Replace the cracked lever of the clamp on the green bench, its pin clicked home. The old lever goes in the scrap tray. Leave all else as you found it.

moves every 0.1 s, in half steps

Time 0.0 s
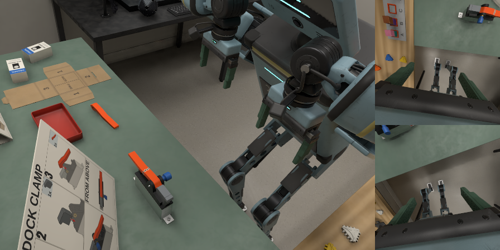C543 R534623440500600500447500585110e499580509 L564616370501600500447500585110e623580325

hold
B501498503
B503492511
B507485521
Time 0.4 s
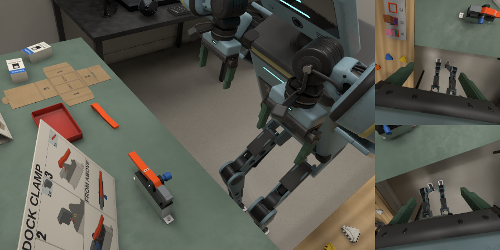C543 R533623440500600501446500584110e498580508 L565616370500600501446500584110e624580326

B511478530
B513473537
B514469542
B515468544
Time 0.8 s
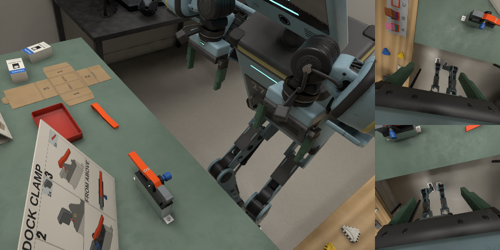C543 R524623436500600501436500577110e483580501 L564616371500600500436500577110e628580333

B515470543
B513473539
B511478532
B508484523
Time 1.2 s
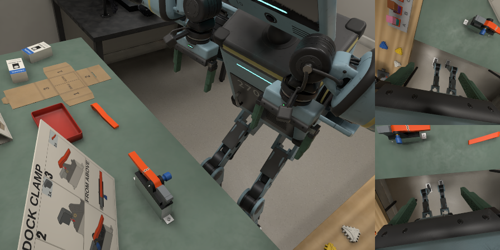C543 R517623433500600501429500570110e468580491 L563616371501600500428500570110e632580341

B504491513
hold
hold
hold
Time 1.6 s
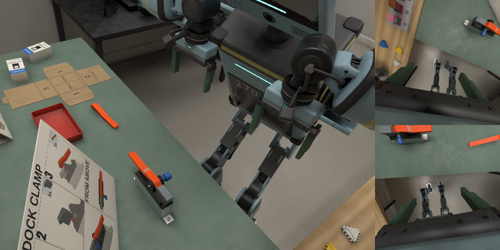C543 R516623432500600501427500568110e465580489 L564616371501600501427500568110e632580343

hold
hold
hold
hold
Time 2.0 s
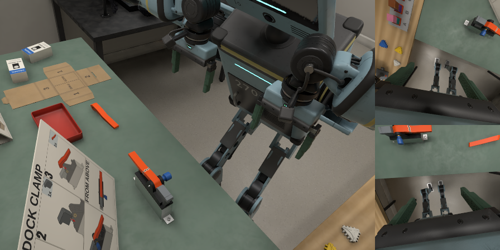C543 R516623432500600501427500569110e465580489 L564616371501600501427500568110e632580343

R491508489500514497460 L486512500503500506460
R481518476500530494460 L470522502506502508460
R475522471500536492460 L466528501507502510460
R477522472500534492462 L465528502507502510460
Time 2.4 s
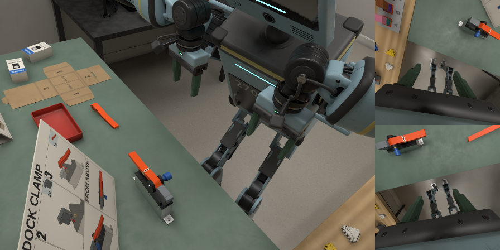C543 R512626427505600500443503582066e464582488 L558621372495600505428493569072e631582342

R478522474498534493500 L463530504507502513471
R478520474498536493500e496508504 L460530504507502513500
R477520472500536492500 L458532501509502514500
R477520472498534493500 L456532502509504514500
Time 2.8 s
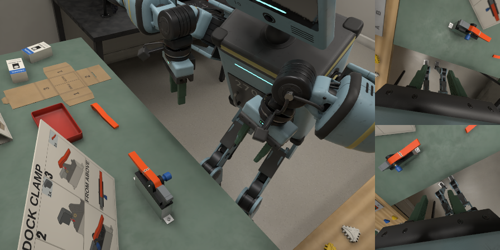C543 R507631421510599498467505594050e463585489 L549627372485598511430482569050e628587340

R478522471498534493500 L459532502509504514500
R478520471498534493500 L459532502507502513500
R477520472498534493500 L459532502509502511500e490520493
R477522472500534492500 L459532502510502512500e489520495
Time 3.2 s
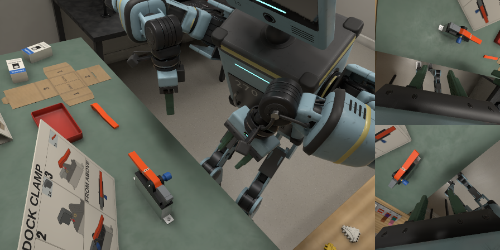C543 R502636415514599494493507600050e461588488 L540635373477596518434471569050e625592338

R477522472500534492500 L459532502509502514500
R478520471498534493500 L459532502507502513500
R478520471498536493500 L459532502507502513500
R477520472498536493500e499506499 L458532504509502514500
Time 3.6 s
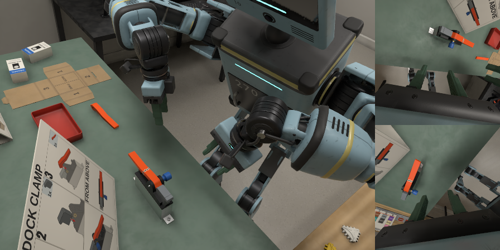C543 R497640409518598490517507598050e460591487 L532641373469592523437462568050e621598337

R477520472498534493500e500502497 L459530502509502514500
R477520472498534493500 L459530502509504514500
R475520471500534492500 L459530502509502514500
R475522471500534492500 L459532502507502513500
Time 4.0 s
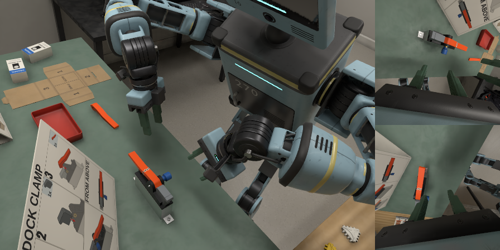C543 R491645402520597484545505589050e460593486 L522649374460586531444450566050e618605336

R477520472498534493500 L462530502507502513500
R477520472498534493500 L462528502509502511500
R477520472498534493500 L468524502507502510500
R475520471498534493500 L473520502506502508500
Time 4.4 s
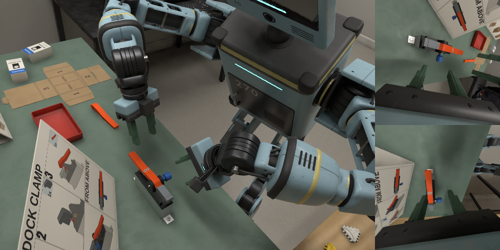C543 R487649397521595479565503576050e460595484 L515654374454582536449443564050e614612336

R475520471498534493500 L477516501504500507500
R478520474498532493500 L480514500504500507500e490510502
R487512485498520496500 L489510500
L497504500500500503500
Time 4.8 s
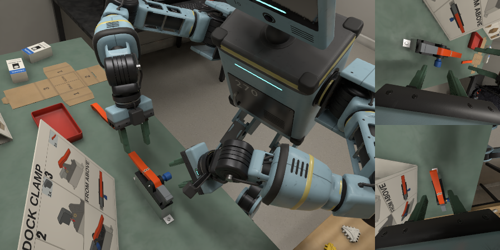C543 R483653392520594473580500560050e460598483 L510657374451578538452439563050e612614336

R500498500500500500500
hold
hold
hold
R507528493500500500488e503502489 L486522512500500500488
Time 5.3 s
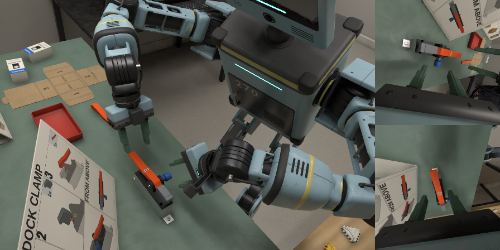C543 R483653392520594474580500560050e460598483 L511657374450578538452439563050e613614336

R514554486e502514480 L472542520
R512560484 L469548523
R511552486 L472540520
R508540488 L481530515
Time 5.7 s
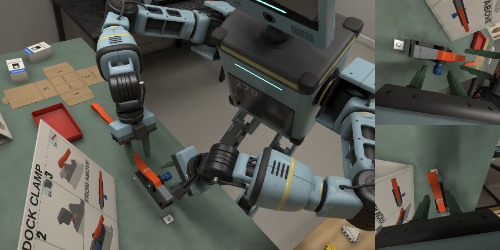C543 R485665388520594474580500560038e460602478 L505666379451578538452439563050e606619338

R505526491 L488518510
R503514497 L494510506
L499504501
hold
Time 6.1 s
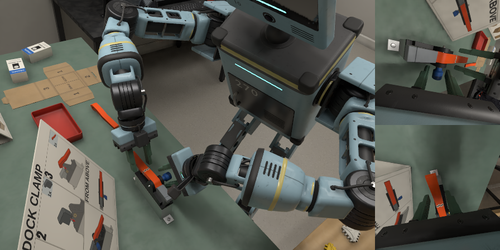C543 R486668387520594474580500560038e460604477 L503669380451578538452439563038e604620339

R500498500500500500462 L500500500499500499462
hold
hold
hold
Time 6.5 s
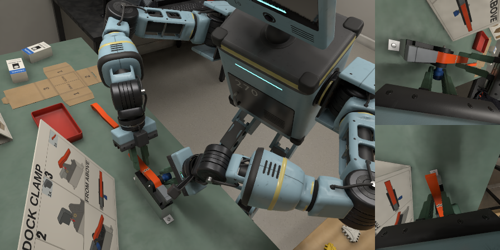C543 R486668387520594474580500560020e460603477 L503669380451579538452440563020e603620339

hold
hold
L507498504
L514498511
L523500519
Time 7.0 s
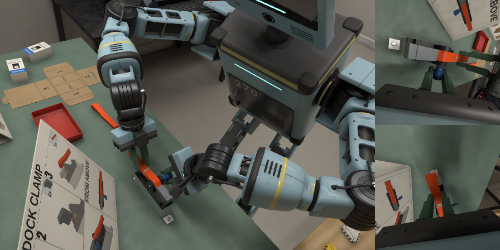C543 R486668387520594474579500561019e460603477 L504669381451579537451440563020e604620339

R501500501 L532500525
L533498526
L530500523e515490495
L517500514
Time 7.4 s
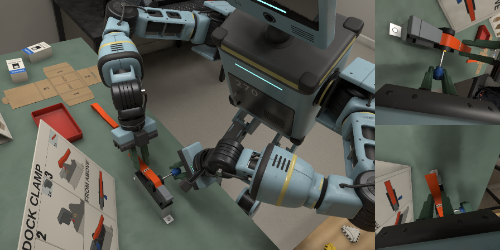C543 R486668388520594474580500560019e460603477 L510669386451579537452440563020e608618337

hold
hold
R500468500 L500500500
R494440503
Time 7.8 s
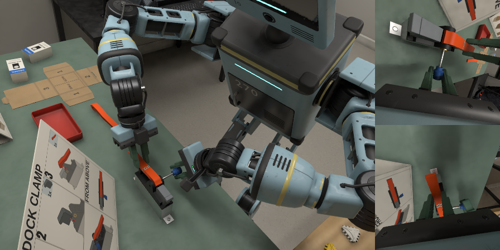C543 R486666387520594474580500560019e460602477 L510669386451579538452440563020e608618337

R467444523
R437468543
R419488556e485500563
R415500560
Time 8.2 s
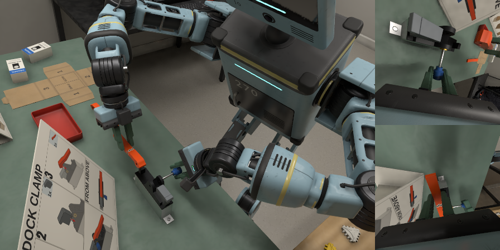C543 R472658397520594474580500560019e458600487 L510669386451579537451440563020e608618337

R414504559
R414504559
R412506560
R412506560e497506547
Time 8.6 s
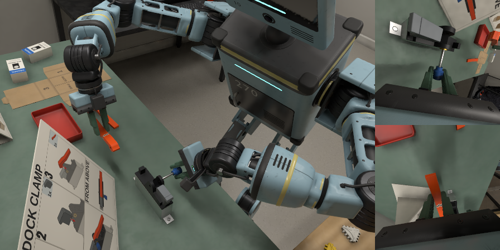C543 R453659410520594474580500560019e456604500 L510669386451579538452440563020e608618337

R414506559
R414506559
R415512557
R415518557
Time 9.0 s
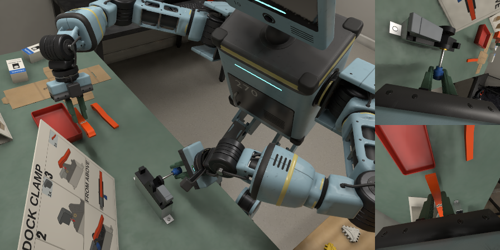C543 R436660421520594474580500560019e455606507 L510669386451579538452440563020e608618337

R418528557
R421538554
R422544553e499516499
R423546551499500501500
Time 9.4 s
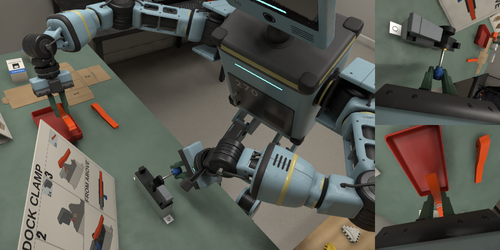C543 R418668434520594474580499560019e455611509 L510669386451579538452440563020e608618337

R433544544
R447538535
R469520521
hold
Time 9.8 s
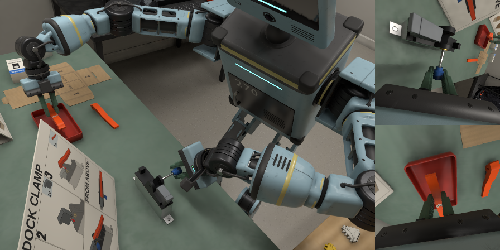C543 R407675442520594474580500561019e455615506 L510669386451579538452440563020e608618337

hold
hold
hold
R500522500
R500544500
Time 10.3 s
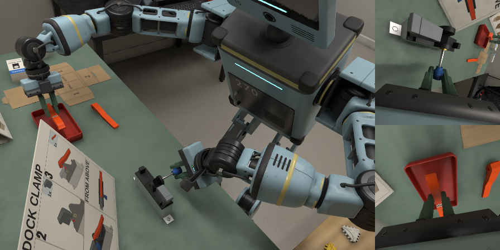C543 R407677442520594474580500561019e455615506 L510669386451579538452440563020e608618337

R500546500
R500534500
R500524500
R500518500
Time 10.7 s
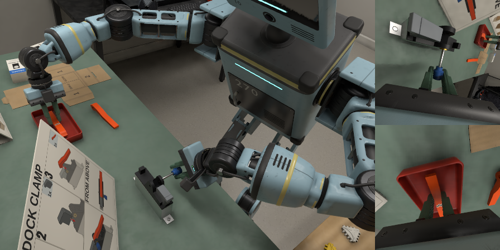C543 R407685442520594474580500561019e455619505 L510669386451579538452440563020e608618337

R500510500
R500504500500502500521
hold
hold
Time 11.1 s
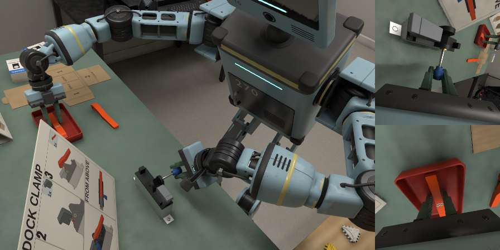C543 R407687442520594474580500560033e455620505 L510669386451579538452440563020e608618337

hold
hold
hold
R500466500
R504436501501498501510
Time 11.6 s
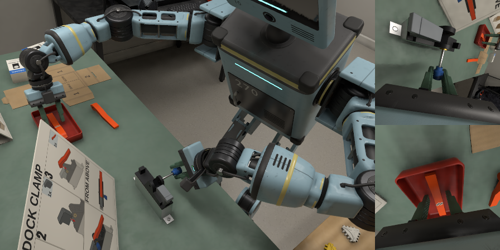C543 R407686442520594474580500560040e455619505 L510669386451579538452440563020e608618337

R524430506509498508500
R548446513517496514500
R564470514522494518500e505460549
R573492517523494519500
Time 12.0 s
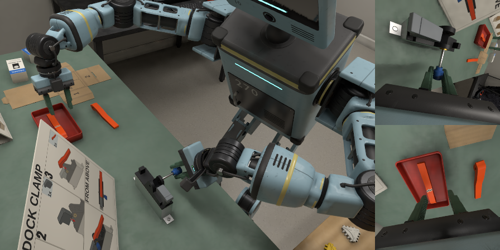C543 R416672444511598484578502562050e455610515 L510669386451579538452440563020e608618337

R574502518526494519500
R575504517526494519500
R575502517525494521500
R575502517526494522500
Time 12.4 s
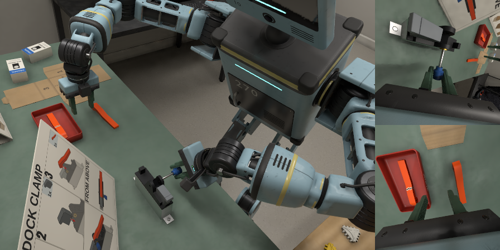C543 R432673448495600503575502566050e457607520 L510669386451579538452440563020e608618337

R575502517527494521500
R573500517526494519500e499478477
R561500514520494516500e499480475
R548500510516494512500
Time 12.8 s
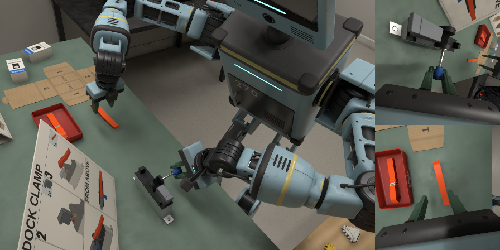C543 R448673451479596520572501570050e457603516 L510669386451579538452440563020e608618337

R527500506510498507500
R509500503
hold
hold
hold
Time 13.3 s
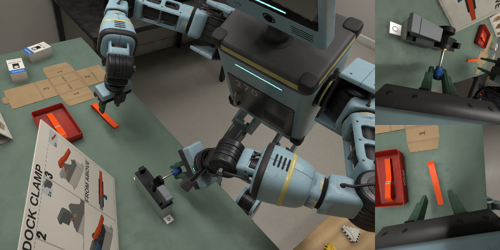C543 R451672452476594524571500570050e456602514 L510669386451579538452440563020e608618337

R496528504501498499490
R489554509
R486562512
R486552512
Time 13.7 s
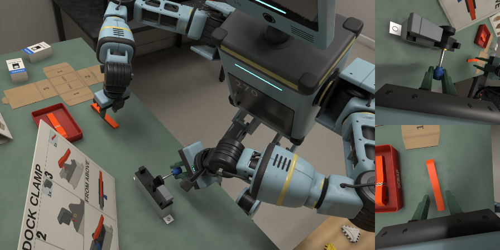C543 R449682454477594524570499571040e456606514 L510669386451579538451440563020e608618337

R490538510
R494524506
R497512503
hold
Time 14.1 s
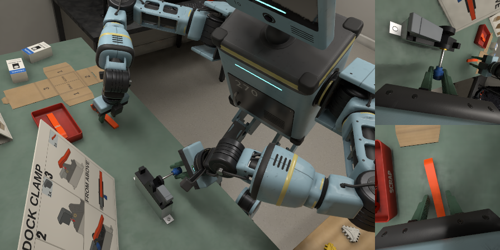C543 R448688455477594524570499571040e456609515 L510669386451579538452440563020e608618337

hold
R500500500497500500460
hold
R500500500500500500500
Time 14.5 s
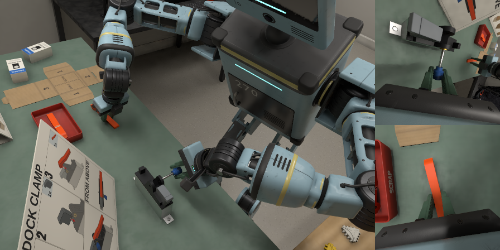C543 R448688455477594523570500571020e456609515 L510669386451579538452440563020e608618337

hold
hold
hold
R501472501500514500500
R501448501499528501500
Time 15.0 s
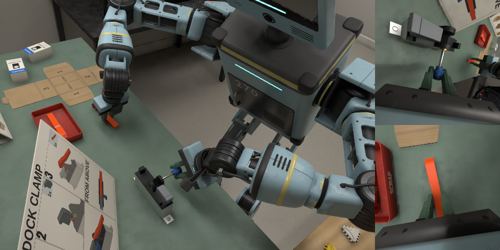C543 R448685455477594524573500568019e456608515 L510669386451579538452440563020e608618337

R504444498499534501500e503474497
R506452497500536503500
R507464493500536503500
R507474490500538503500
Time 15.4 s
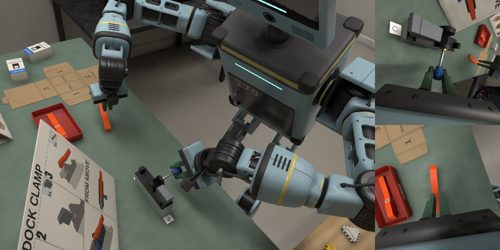C543 R449675454483594529589502546002e456604514 L510669386451579538452440563020e608618337

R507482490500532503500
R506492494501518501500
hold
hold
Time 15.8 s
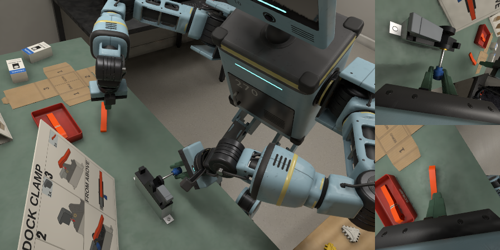C543 R450672453486594532595503532000e456603511 L510669386451579538452440563020e608618337

R494500489500508497540
R487500479498518496540
R485500475498522496540
R487500476500520497531
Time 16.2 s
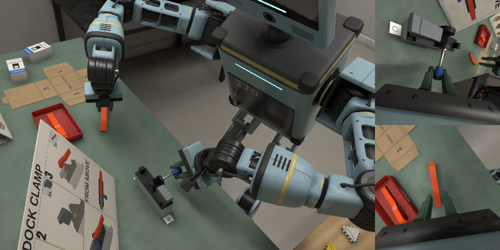C543 R448673449492594532598501521033e456604507 L510669386451579538452440563020e608618337

R491500486500512497500
hold
hold
hold
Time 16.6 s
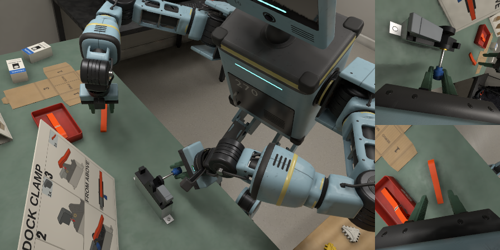C543 R447673448495594533599500516050e456604505 L510669386451579538451440563020e608618337

hold
R497526511500500500490
R495554520
R495562523
